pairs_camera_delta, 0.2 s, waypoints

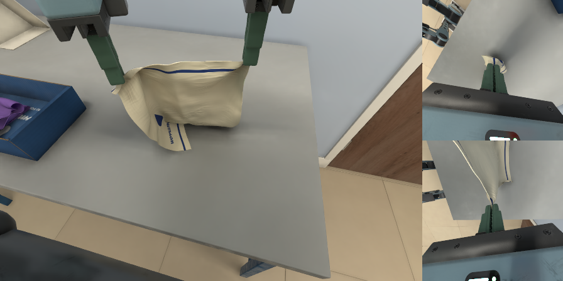R 59 -128 287, 0 61 79, 2 -79 61, 2. L -142 -99 287, 1 62 78, -26 -75 60, 2. Base. Head 14 52. Camera 367, 0 -62 -79

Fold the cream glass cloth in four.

R: position x=-9 y=+7 z=-31 rotation rx=-0.2 ry=+3.2 rz=+4.1 grip=-1 | L: position x=-17 y=-24 z=-15 rotation rx=+0.5 ry=+7.2 rz=+9.9 grip=-1 | base forward=+0 left=+0 turn_left=+0.0
